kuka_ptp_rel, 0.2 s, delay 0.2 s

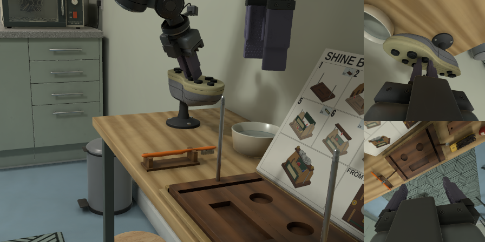R joints -20 6 -15 123 3 -101 13, 299 -179 291, 0 0 -100, 0 -100 0, 94. L joints -35 17 -12 106 33 -49 -145, 267 357 169, 37 34 -86, -69 72 0, 16. Torso joints 743. Base. Camera 137 -757 367, 9 96 -28, 100 -8 4

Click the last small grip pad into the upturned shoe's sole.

R: PTP_REL {A1 -0.01, A2 0.01, A3 0.03, A4 0.05, A5 0.00, A6 -0.05, A7 -0.02}
L: PTP_REL {A1 0.35, A2 -0.16, A3 -0.08, A4 -1.03, A5 -0.39, A6 0.59, A7 0.47}
L: GRIP(0.0)
